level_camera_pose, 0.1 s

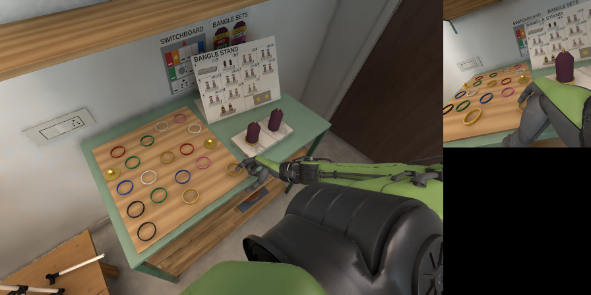R 77 632 340, -72 65 -25, -33 0 94, 50, tips 15 2 124, 15 91 125, 6 44 74, -10 40 66. Base. Head -37 53. Camera 708, 0 80 60, 100 0 0
R519658335428565475467500594050t500500500i500500500m500500500r500500500 B500500500 E500500

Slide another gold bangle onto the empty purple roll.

R516660332428567480473499596051
